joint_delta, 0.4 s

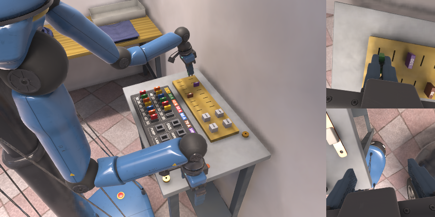R joints 14 -9 117 0 -107 -14, 363 -284 67, 0 0 -100, 0 -100 0, 94. L joints 12 28 69 2 -85 -12, 637 323 73, 21 0 -98, 0 -100 0, 8. Torso joints 790. Base. Camera 188 -635 806, 20 70 -69, 94 -34 -7

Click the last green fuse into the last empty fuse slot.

L446409707489384556492 B500500500
